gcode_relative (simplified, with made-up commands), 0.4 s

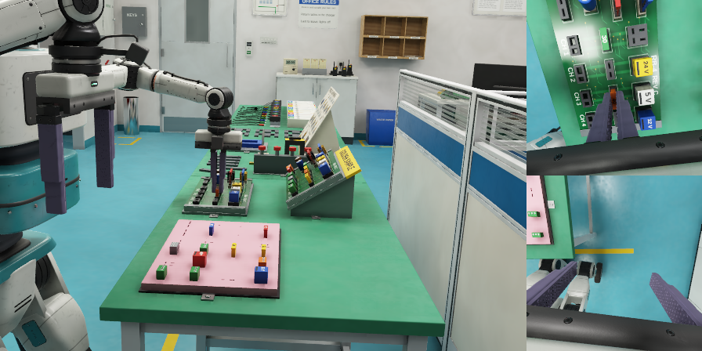R 360 -301 1061, 0 0 -100, 0 -100 0, 128. L 337 508 855, -1 0 -100, 99 16 -1, 8. Base. Camera 753 -1012 1280, -18 96 -24, 98 19 3

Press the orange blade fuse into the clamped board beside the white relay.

T2 G91 G1 X0.5 Y0.6 Z0.0 A0.2 B-0.2 C0.0 S23.2
